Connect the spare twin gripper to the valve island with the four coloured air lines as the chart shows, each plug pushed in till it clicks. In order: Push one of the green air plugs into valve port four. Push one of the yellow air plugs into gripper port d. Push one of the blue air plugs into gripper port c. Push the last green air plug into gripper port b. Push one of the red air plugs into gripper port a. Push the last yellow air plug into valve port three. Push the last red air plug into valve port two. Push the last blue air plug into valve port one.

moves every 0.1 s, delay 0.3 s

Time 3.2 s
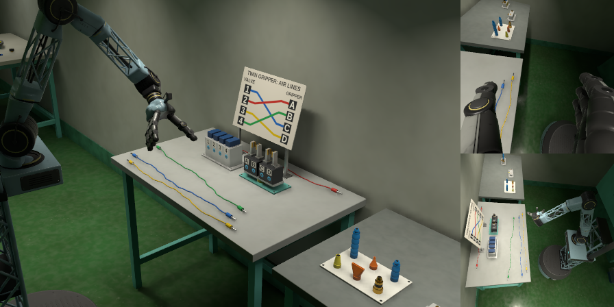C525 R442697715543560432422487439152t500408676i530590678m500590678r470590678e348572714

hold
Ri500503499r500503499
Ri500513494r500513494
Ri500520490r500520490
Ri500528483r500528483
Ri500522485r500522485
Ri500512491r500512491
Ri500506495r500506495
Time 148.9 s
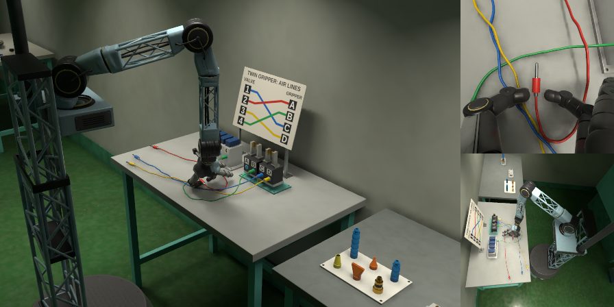C525 R467779781488585551584481551025t500475658i530623658m500522660r470625657e465605745

hold
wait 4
R500500500499499500500
R500501500499498500500
R500503501
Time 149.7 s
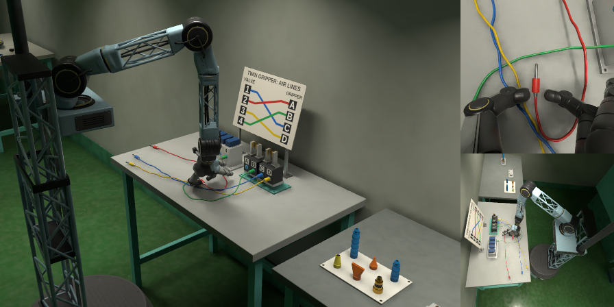C525 R467778781488585551584481551024t500475658i530625656m500522660r470625657e465604745

R500505500
R500506500
R500506500
R500499500
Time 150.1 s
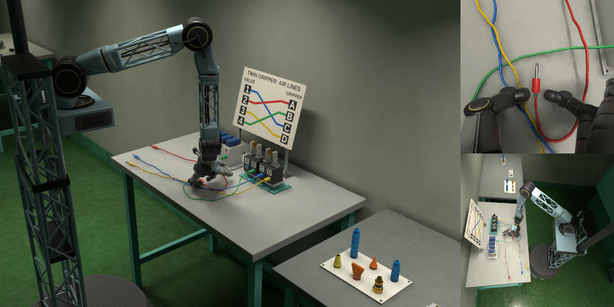C525 R467779781487585550583481553024t500475658i530625656m500522660r470625657e465604746

hold
hold
hold
hold
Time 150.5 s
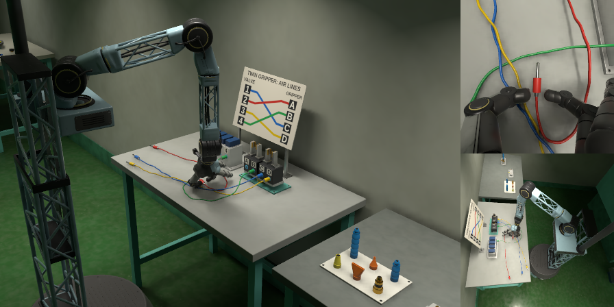C525 R467779781487586550583481553023t500476657i530625656m500522660r470625657e465605746

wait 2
Rt500501501m500498500
Rt500504500m500495500
Rm500495500
Rt500504500m500495500
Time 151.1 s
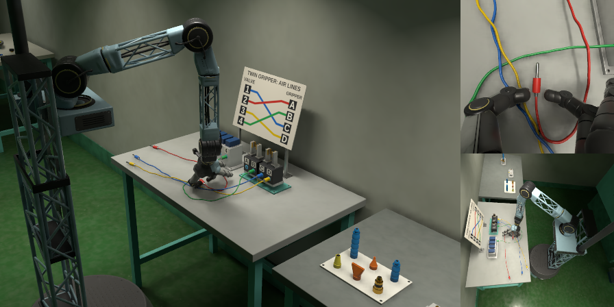C525 R467779781487585550583481553024t500476658i530625656m500522660r470625657e465605746

Rt500504500m500495500
Rm500495500
Rt500504500m500495500
Rt500504500m500495500
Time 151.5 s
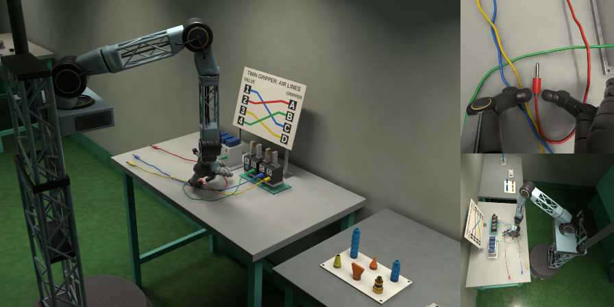C525 R467779781487585550583481553016t500479658i530625656m500518660r470625657e465605746

Rt500504500m500495500
Rt500502498i500499501m500495497r500499501
Rt500507496i500494506m500487493r500496503
Rt500512493i500493506m500481488r500492506
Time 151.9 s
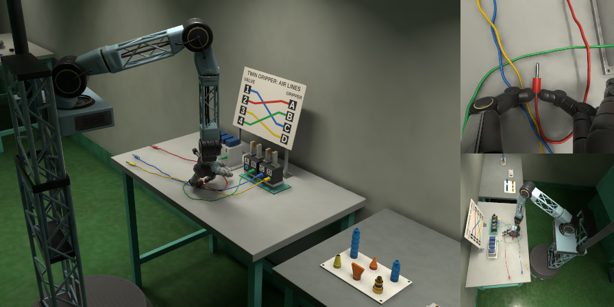C525 R467779781487585550583481553008t500482659i530625656m500513661r470625657e465605746

Rt500513492i500493506m500479487r500492506
Ri500492506r500492506
Ri500492506r500492506
Ri500492506r500492505
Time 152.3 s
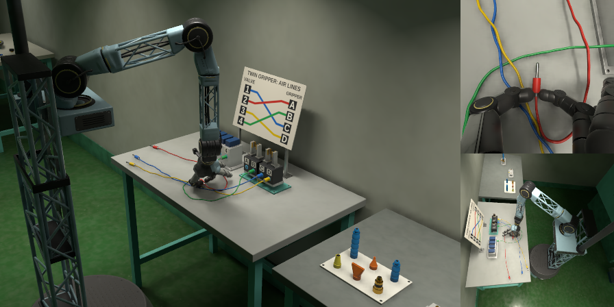C525 R467779781487585550583481553007t500482659i530621660m500512661r470620660e465604746

Ri500492505r500492505
Ri500493504r500493504
Rt500509494i500500499m500487491r500501500
Rt500500497i500512492m500500497r500511493
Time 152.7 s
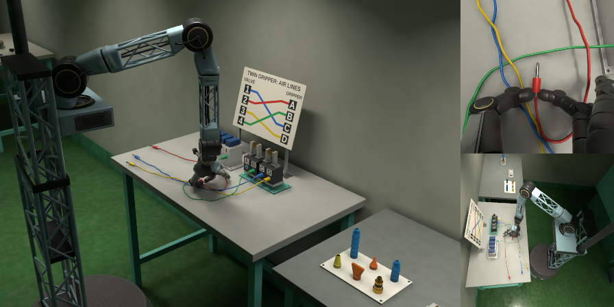C525 R467779781487585550583481553007t500482659i530612667m500512661r470611667e465604746

Rt500494498i500516489m500509499r500515489
Rt500493499i500515489m500511500r500515489
hold
Rt500497501
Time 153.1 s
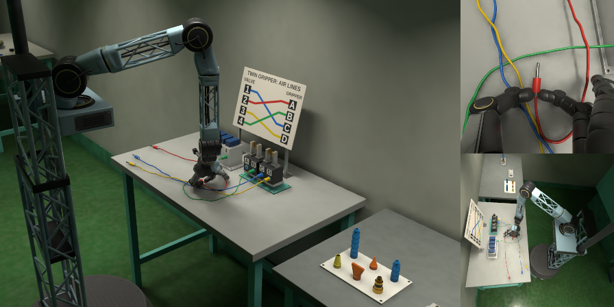C525 R467779781487585550583481553007t500482659i530610668m500512660r470610668e465605746

Ri500503497m500501500
R500499500
R500498500
R500497500
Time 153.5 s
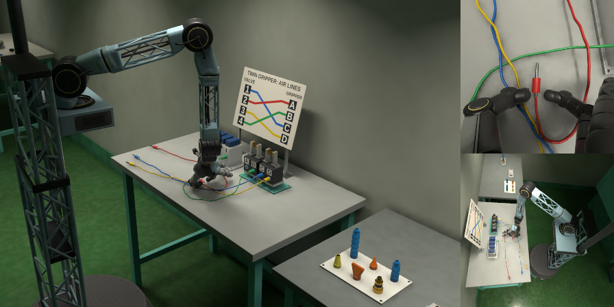C525 R467779781487585550583481553023t500476658i530622659m500522660r470624657e465605746

R500497500i500504496
R500496500
hold
hold
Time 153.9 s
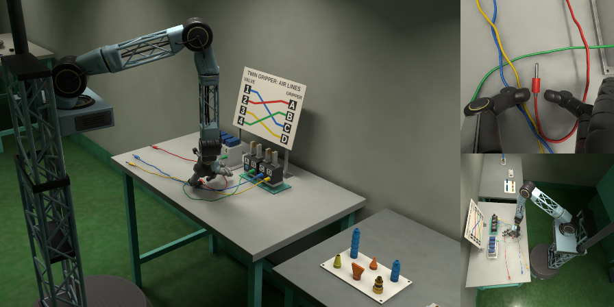C525 R467778781487585550583481553024t500476658i530622659m500522660r470625657e465604746

hold
hold
hold
R500500500499500501500
R500500500498500503500
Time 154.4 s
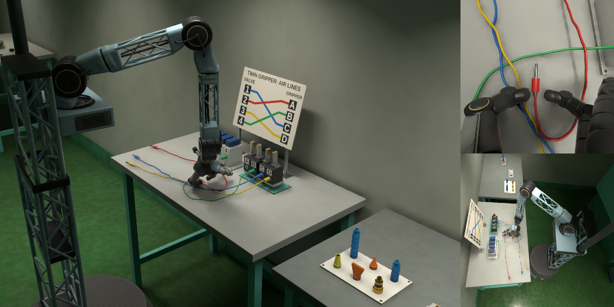C525 R467777781487585550583481553024t500476658i530622659m500522660r470625657e465603746

R500500501497500504500
R499502500497500505500
R500504500
R500505500499500502500
R500505500
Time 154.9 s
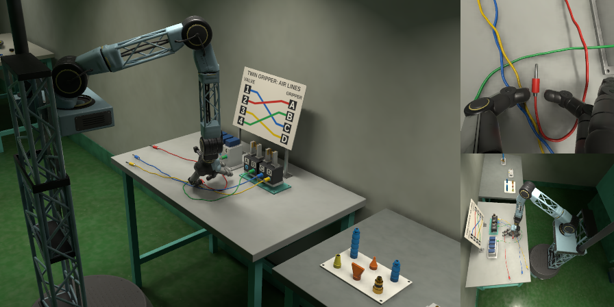C525 R467778781484586549583485553024t500476658i530622659m500522660r470625657e464603750

R500506500
R500506500
R500499500
R501499500
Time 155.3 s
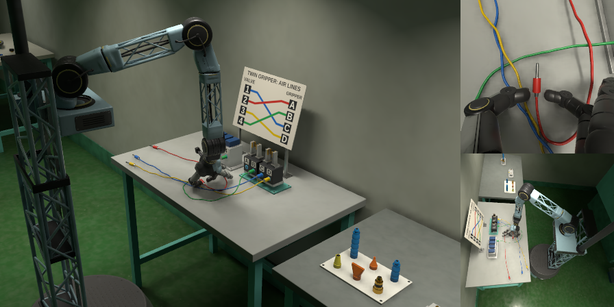C525 R467779781481586547584489554024t500476658i530622659m500522660r470625657e464605753

hold
hold
hold
R500500500
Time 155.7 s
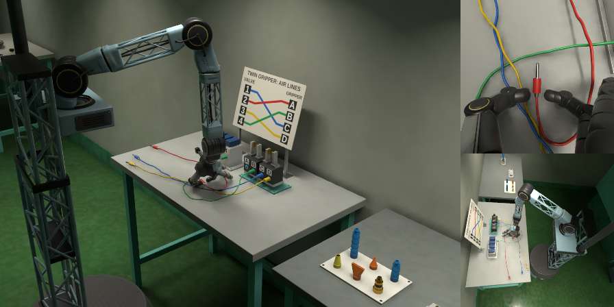C525 R467779781481586547584489554023t500476658i530622659m500522660r470625657e464605754

hold
hold
Rt500502500i500503498m500498500
Rt500505500m500495500
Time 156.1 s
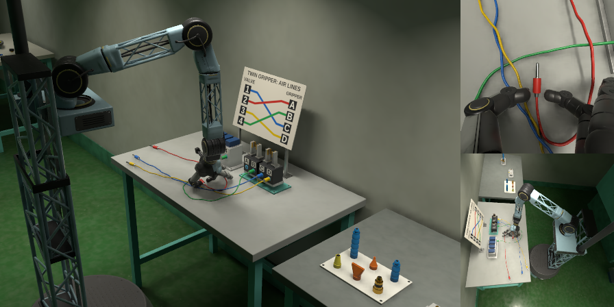C525 R467780781481586547584489554023t500476658i530622659m500522660r470625657e464605754

hold
Rt500504500m500495500
Rt500503500m500495500
R500499500t500503500m500495500
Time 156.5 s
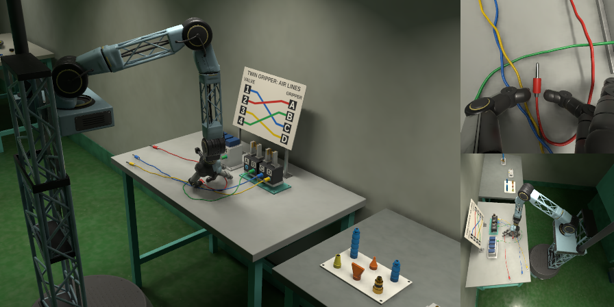C525 R467780781481586547584489554020t500477658i530624658m500521660r470625657e464605754

Rt500503500m500495500
Rt500504500m500495500
Rt500500499m500499500
Rt500505497i500497503m500492496r500497503
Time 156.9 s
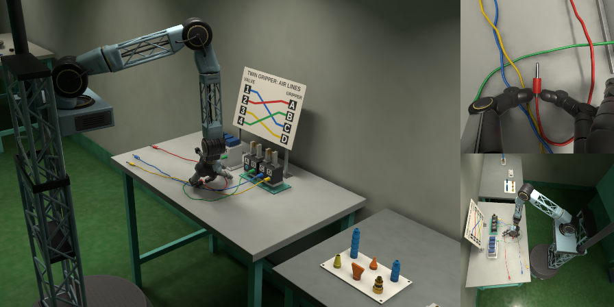C525 R467779781481586547584489554010t500481658i530625657m500515660r470625657e464605753

Rt500509494i500493506m500484491r500493506
Rt500512493i500493506m500480488r500493506
Ri500492506r500492506
Rt500513493i500492506r500492506
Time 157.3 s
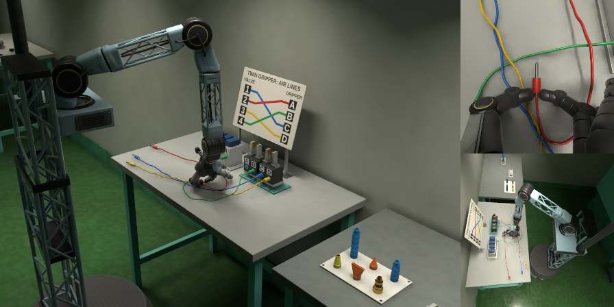C525 R467779781481586547584489554008t500482658i530624657m500513661r470624657e464605753

Rt500513492i500492506r500492506
Ri500492505m500480488r500492505
Ri500492505r500492505
Ri500492505r500492505
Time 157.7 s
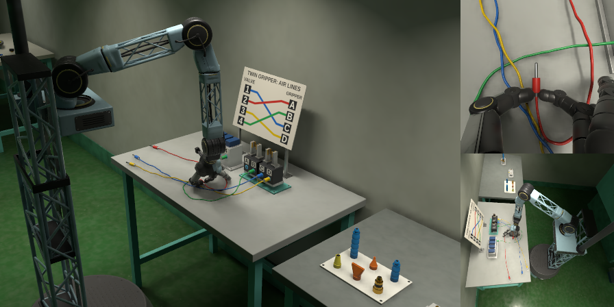C525 R467779781481586547584489554007t500482659i530615665m500512660r470615665e464605753

Rt500514492i500492505r500492505
Ri500492504r500492505
hold
hold
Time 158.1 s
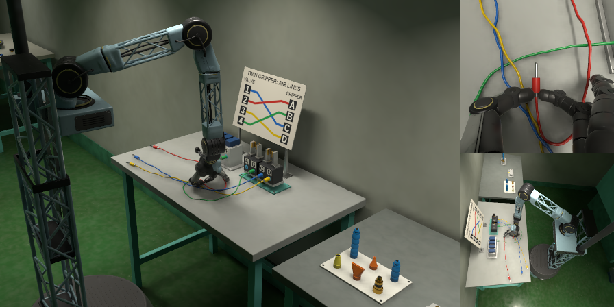C525 R467779781482586547584489554007t500482659i530605671m500512660r470608670e464605753

Ri500496501r500495503
hold
Rt500511494m500488494
hold
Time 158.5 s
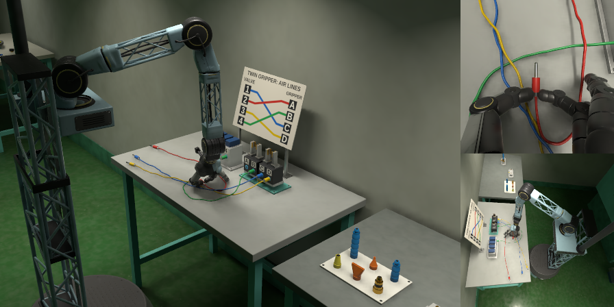C525 R467779781482586547584488554006t500482660i530598675m500511660r470606671e464604753

Rm500487493
Ri500501500m500488494r500496502
Rm500487493
R500500501500500501500t500511494m500486493
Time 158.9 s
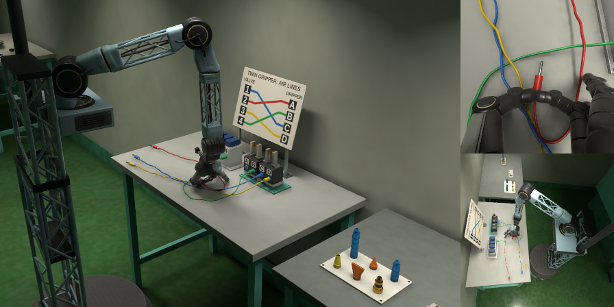C525 R467779781482586547584488553000t500487657i530594676m500505657r470606671e464604753

R500500502m500486492r500494503
R500500502r500493504
Rt500511493i500499500m500485492r500493504
R500500500500500500500r500493504
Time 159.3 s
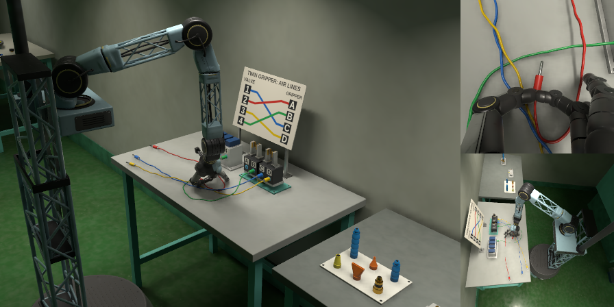C525 R467779781482586547584488554000t500487657i530596676m500505657r470606671e464604753

Rr500494503
hold
Rt500512493
Rr500494503
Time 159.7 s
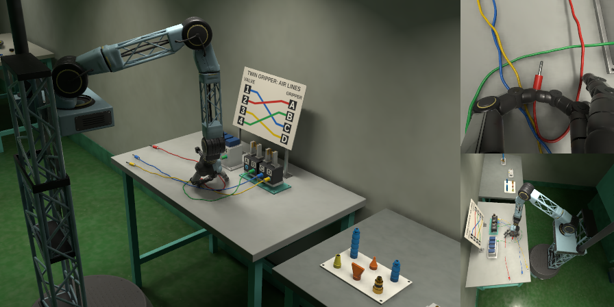C525 R468779782483586547584487553000t500488658i530595676m500505657r470604672e464604753

hold
hold
Rr500494503
hold
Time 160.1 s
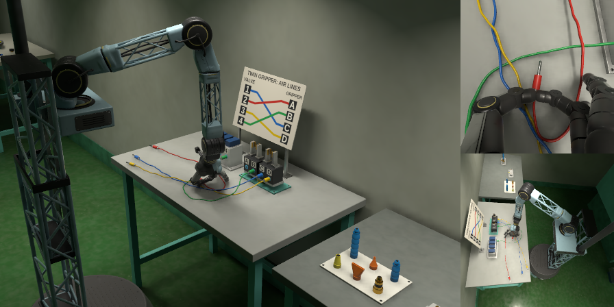C525 R468779782483586547584487553000t500488658i530594676m500505658r470602673e464604752

Rr500495502
Rt500506495i500507497m500491495r500501500
Rt500495500i500515492m500506500r500509495
Rt500488500i500522487m500517502r500519487
Rt500487501m500519503r500518487
Ri500513491r500514489
Rt500495500i500509493r500508494
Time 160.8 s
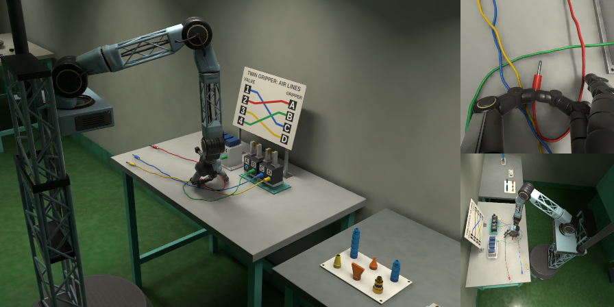C525 R467779782483586547584487553000t500487658i530601673m500505657r470604672e464604752

Ri500508494
Ri500505496
Rt500499500
hold
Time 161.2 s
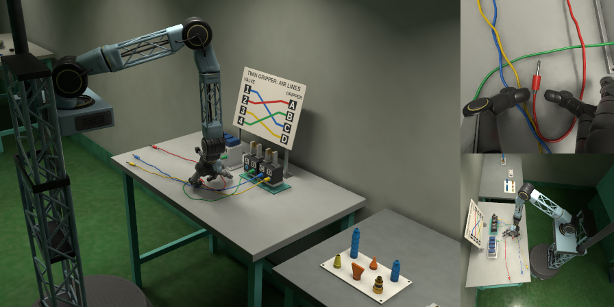C525 R467779782482586547584488553025t500475658i530620661m500523660r470624658e464604753

R499499501
R499498502500501500500
R497497504500504499500
R495498506501506499500
R494499508501507499500
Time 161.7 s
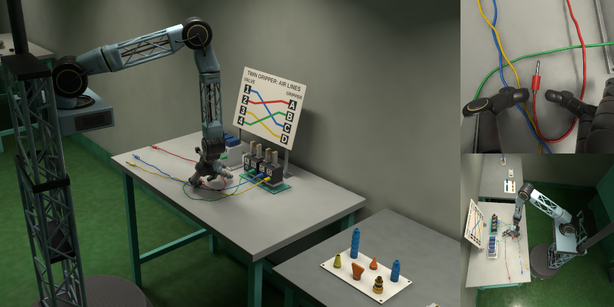C525 R467779782482586547584488553027t500474658i530625657m500524660r470623658e464604753

R495501507501507499500
R496502507500506499500
R497502504500504499500
hold
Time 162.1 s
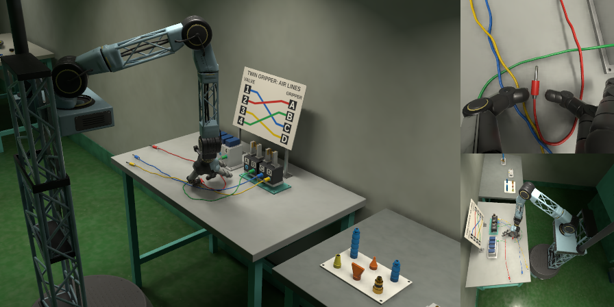C525 R466778784487586549587487547027t500474658i530625657m500524660r470623658e464603750

hold
hold
Rt500503500m500497500
Rt500505500m500495500
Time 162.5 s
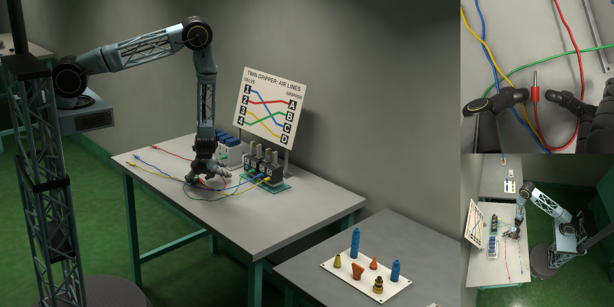C525 R465779786491586550590485542027t500474658i530625657m500524660r470623658e464603749

Rm500495500
Rt500504500m500495500
Rt500503500m500496500
Rt500503500
Rt500499499m500498499r500501499
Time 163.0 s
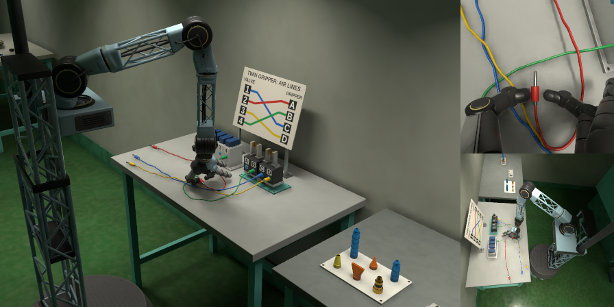C525 R465779786491586550590485542020t500477658i530625657m500520660r470623658e464603749

Rt500501499i500496504m500495498r500499501
R500500501500501500500t500502500i500499500m500499500r500501499
R502500502t500501500i500499501m500498500r500501499
R504500504500502500500t500502500i500502498m500502501r500502498
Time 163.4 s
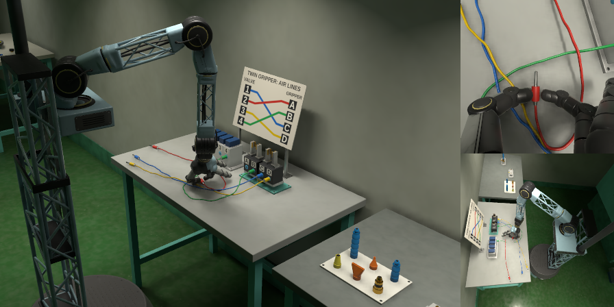C525 R465779786491586550590485542013t500480658i530625657m500517660r470623658e464603749

R507500507500503500500t500501500r500503497
R509500509500504500500
R510500510500504500500e500501500
R510500510500504500500
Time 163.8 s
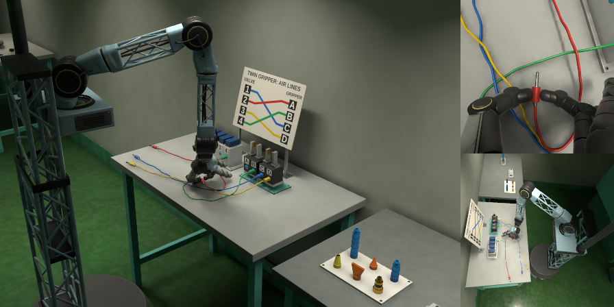C525 R466779787492586550590485540010t500481658i530624658m500514659r470622659e464603749

R510499510500504500500
R509499509500503499500
R506500507500502499500
R504500503
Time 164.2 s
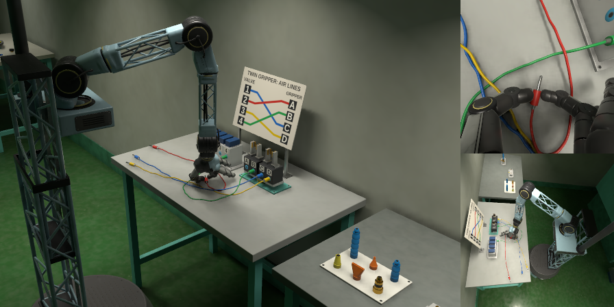C525 R469779791494586551593486535011t500481658i530624657m500516660r470622659e464604749

R502500501500501500500
Rt500497500m500504500
Rt500493500m500507500
hold
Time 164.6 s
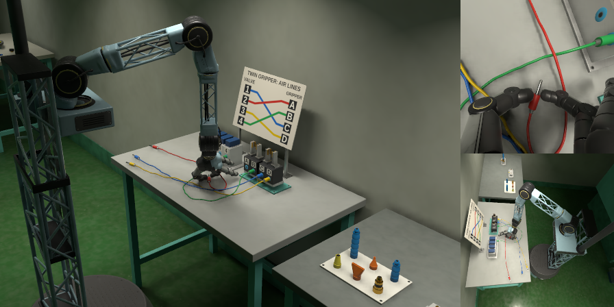C525 R472779794496586551593485532011t500481658i530624657m500516660r470622659e464604750

hold
Rt500498500
hold
hold
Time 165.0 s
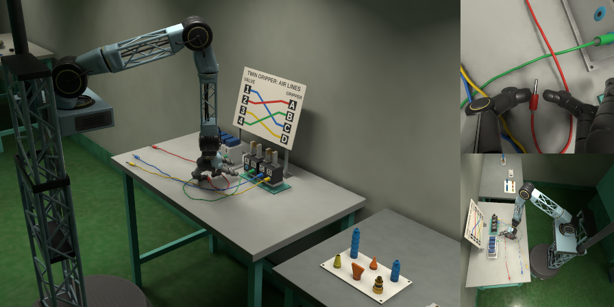C525 R472779794496586551594485532021t500477658i530624657m500521660r470622659e464604750

hold
hold
R499499499t500501500m500499500
R499497497
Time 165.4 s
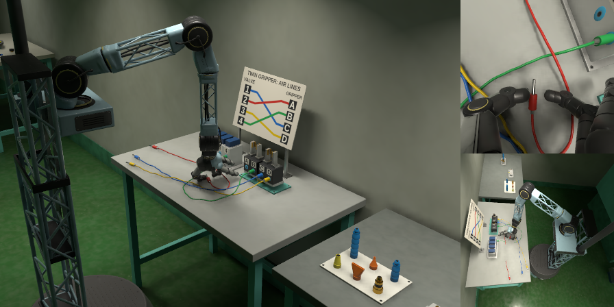C525 R472779794496586551594485532025t500475658i530624657m500523660r470622659e464604750

R500496493
R501497489500501501500
R502499486501502501500
R503499485501502501500
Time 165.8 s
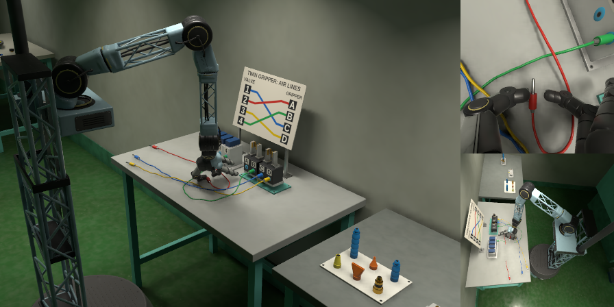C525 R472778793497586551594485532024t500475658i530624657m500522660r470622659e464603750

R503500487
R502500492500501500500
hold
hold
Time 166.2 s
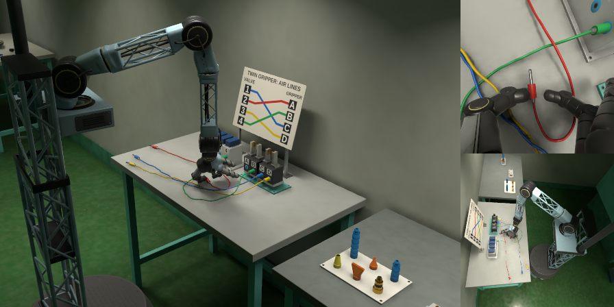C525 R473777787497586551595486529023t500475658i530624657m500522660r470622659e464603746

hold
hold
hold
hold
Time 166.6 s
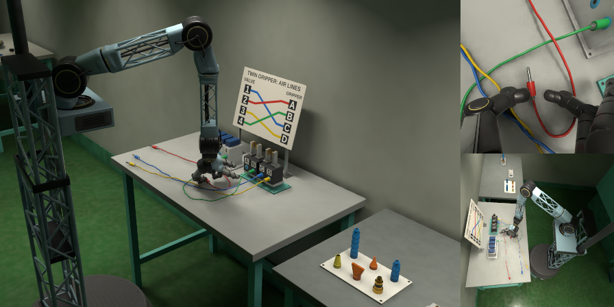C525 R474777786497586551595486529023t500476658i530624657m500522660r470622659e465603745

R500500499500499500500
R499500498500497500500
R499500498500494500500
R499500497500491500500
